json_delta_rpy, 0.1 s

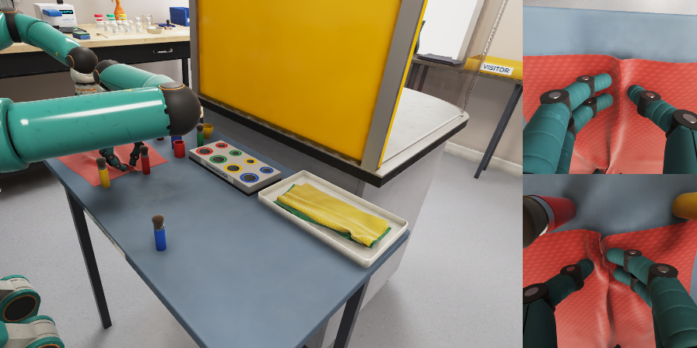R 416 -49 18, -2 -1 -100, -100 4 2, 17, tips 0 -26 146, 12 5 148, -12 11 147. L 422 129 18, -3 -1 -100, 100 -3 -3, 15, tips 0 27 146, 12 -7 148, -12 -4 147. Base. Camera 82 -841 470, 65 57 -50, 69 -72 7

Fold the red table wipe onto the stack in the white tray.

{"right": {"grip": 0.02, "thumb": {"thumb_x": 0.0, "thumb_y": 2.5, "thumb_z": -0.6}, "index": {"index_x": 0.0, "index_y": -1.6, "index_z": -0.5}, "middle": {"middle_x": 0.0, "middle_y": -2.1, "middle_z": -0.4}}, "left": {"grip": 0.05, "thumb": {"thumb_x": 0.0, "thumb_y": -3.7, "thumb_z": -0.9}, "index": {"index_x": 0.0, "index_y": 3.6, "index_z": -1.3}, "middle": {"middle_x": 0.0, "middle_y": 0.9, "middle_z": -1.4}}}
